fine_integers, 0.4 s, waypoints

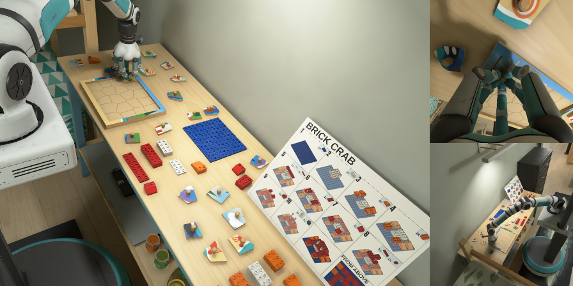R 525 504 38, -3 -1 -100, -34 -94 2, 5, tips 0 -14 145, 18 -5 146, 8 9 145, -2 5 149, -7 -4 146. Base. Camera 66 -612 792, 50 55 -67, 82 -55 16
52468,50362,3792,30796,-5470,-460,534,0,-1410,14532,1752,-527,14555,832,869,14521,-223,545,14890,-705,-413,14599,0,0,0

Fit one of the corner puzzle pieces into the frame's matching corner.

52492,50350,3791,30800,-5448,-460,819,0,-1533,14545,1866,-536,14564,786,920,14523,-336,656,14694,-833,-428,14611,-2,-3,1
